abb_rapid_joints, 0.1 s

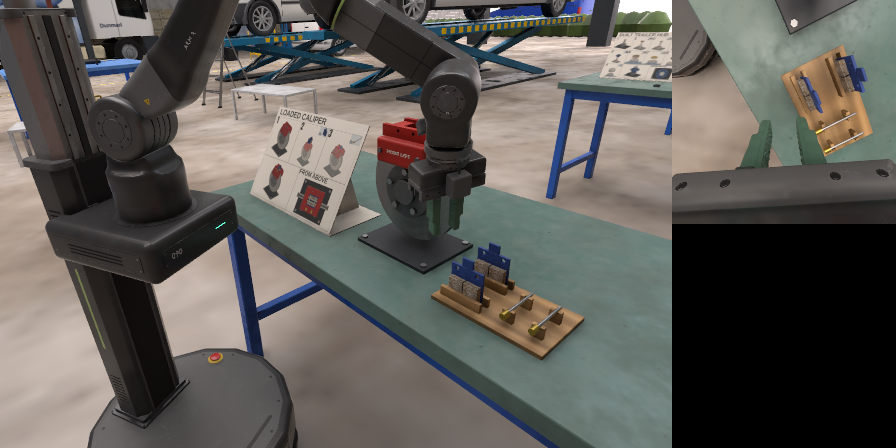R joints -11 52 70 12 58 52, 640 84 193, -1 17 -98, 73 67 11, 27. Torso joints 491. Camera 756 -570 515, -39 81 -44, 91 42 -4
MoveAbsJ [-10.7,51.6,70.1,11.8,57.6,51.6], vmax, fine, tool0;
g_MoveTo 26.6;
Set_torso [491.0];

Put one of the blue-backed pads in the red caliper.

MoveAbsJ [-15.1,57.2,64.1,5.5,56.9,45.2], vmax, fine, tool0;
